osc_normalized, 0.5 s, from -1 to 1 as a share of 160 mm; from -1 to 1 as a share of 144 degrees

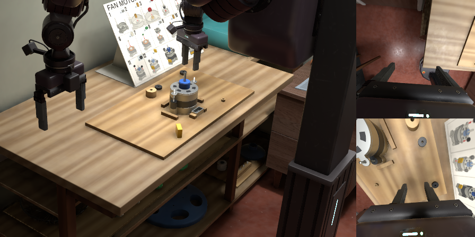R 518 -358 92, -1 0 -100, 96 -26 -1, 46. L 401 368 252, 0 0 -100, 0 -100 0, 110. Base. Camera -478 1218 953, 47 -72 -50, -82 -57 6

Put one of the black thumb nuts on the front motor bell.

[0.233, -0.162, -0.118, 0.000, 0.000, 0.000, 0.17, 0.002, 0.000, -0.001, 0.000, 0.000, 0.000, -1.00, 0.000, 0.000, 0.000]
